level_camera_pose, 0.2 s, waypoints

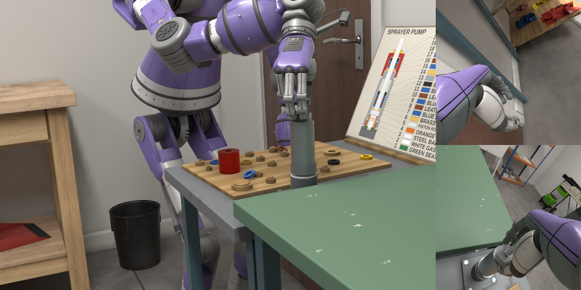R 140 181 1021, 0 100 -1, -37 -1 -93, 34, tips 14 21 125, 23 71 125, 5 70 125, -10 43 56. L 271 687 1701, 0 100 0, -61 0 79, 34, tips 15 -22 124, 21 -72 125, 4 -71 126, -12 -72 122. Base. Camera 1121, -2 22 97, 100 7 0
R535545505500600499463499407034t500500500i500500500m500500500r500500500 L568672675500600500439500579034t500500500i500500500m500500500r500500500 B500500500

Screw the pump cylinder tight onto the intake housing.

R535545506500600500511500401037t499499500i500502500m500501500 Li500501500
